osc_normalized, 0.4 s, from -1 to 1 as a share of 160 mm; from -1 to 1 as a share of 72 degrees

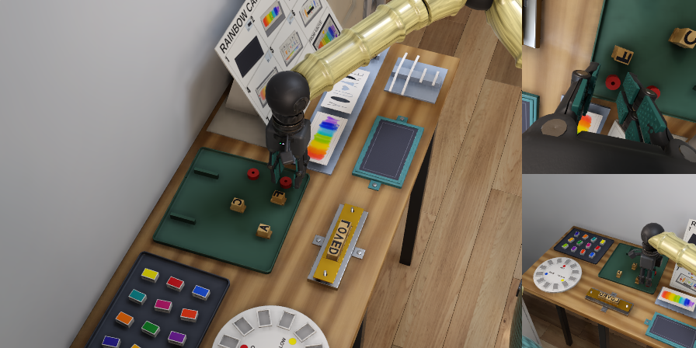R 721 -13 58, -1 1 -100, 98 19 -1, 36. Camera 130 1000 1472, 35 -53 -77, -86 -51 -3

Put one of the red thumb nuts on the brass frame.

[0.046, -0.027, -0.018, -0.004, -0.003, 0.002, 0.35]
